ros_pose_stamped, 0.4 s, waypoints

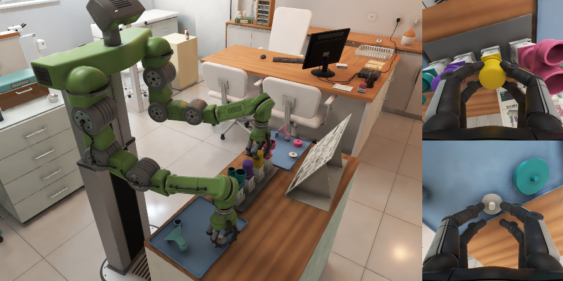R 546 -167 36, 0 0 -100, 65 76 0, 25, tips 18 -21 147, 18 21 147, -18 21 147, -18 -21 147. L 541 242 151, 0 0 -100, 43 90 0, 25, tips 20 19 146, 18 -22 146, -18 -20 145, -18 20 146. Base. Camera 828 -850 952, -36 76 -55, 90 43 -1
right_pose: {position: {x: 0.5460, y: -0.1671, z: 0.0362}, orientation: {x: 0.346, y: 0.938, z: -0.002, w: 0.000}}
right_gripper: {position: 0.0253}
right_thumb: {thumb_x: 0.0183, thumb_y: -0.0207, thumb_z: 0.1467}
right_index: {index_x: 0.0184, index_y: 0.0207, index_z: 0.1466}
right_middle: {middle_x: -0.0184, middle_y: 0.0206, middle_z: 0.1467}
right_ring: {ring_x: -0.0184, ring_y: -0.0206, ring_z: 0.1466}
left_pose: {position: {x: 0.5409, y: 0.2416, z: 0.1511}, orientation: {x: 0.222, y: 0.975, z: -0.002, w: 0.001}}
left_gripper: {position: 0.0248}
left_thumb: {thumb_x: 0.0200, thumb_y: 0.0189, thumb_z: 0.1456}
left_index: {index_x: 0.0184, index_y: -0.0219, index_z: 0.1458}
left_middle: {middle_x: -0.0184, middle_y: -0.0201, middle_z: 0.1453}
left_ring: {ring_x: -0.0184, ring_y: 0.0197, ring_z: 0.1455}
base: {forward: 0.0000, left: 0.0000, turn_left: 0.000}

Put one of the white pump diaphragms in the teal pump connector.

right_pose: {position: {x: 0.5461, y: -0.1670, z: 0.0360}, orientation: {x: 0.346, y: 0.938, z: -0.002, w: 0.000}}
right_gripper: {position: 0.0113}
right_thumb: {thumb_x: 0.0183, thumb_y: -0.0122, thumb_z: 0.1467}
right_index: {index_x: 0.0184, index_y: 0.0128, index_z: 0.1467}
right_middle: {middle_x: -0.0184, middle_y: 0.0117, middle_z: 0.1468}
right_ring: {ring_x: -0.0184, ring_y: -0.0127, ring_z: 0.1467}
left_pose: {position: {x: 0.5409, y: 0.2420, z: 0.1505}, orientation: {x: 0.222, y: 0.975, z: -0.001, w: 0.001}}
left_gripper: {position: 0.0279}
left_thumb: {thumb_x: 0.0200, thumb_y: 0.0202, thumb_z: 0.1458}
left_index: {index_x: 0.0184, index_y: -0.0231, index_z: 0.1459}
left_middle: {middle_x: -0.0184, middle_y: -0.0213, middle_z: 0.1454}
left_ring: {ring_x: -0.0184, ring_y: 0.0210, ring_z: 0.1457}
